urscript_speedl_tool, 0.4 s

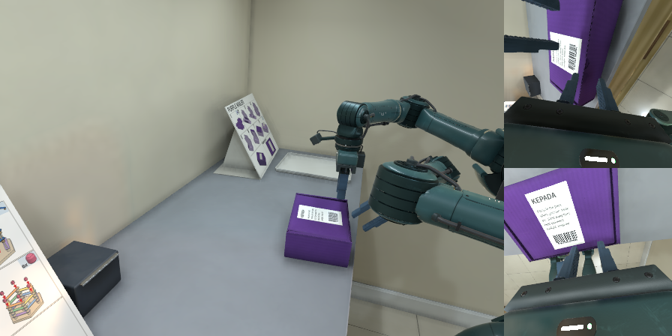R 258 357 818, 0 100 0, 22 0 97, 35. L 296 396 737, -68 71 18, 68 70 -20, 35. Base. Camera 480, 2 35 94, 100 -5 0

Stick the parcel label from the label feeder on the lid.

speedl(in_tool([0.014, 0.199, -0.083, 0.00, 0.00, 0.00]), a=5) # right
rq_move(174) # right
speedl(in_tool([-0.214, -0.102, -0.065, -0.67, 0.18, 0.29]), a=5) # left
rq_move(175) # left
set_base([0.000, 0.000, 0.000])
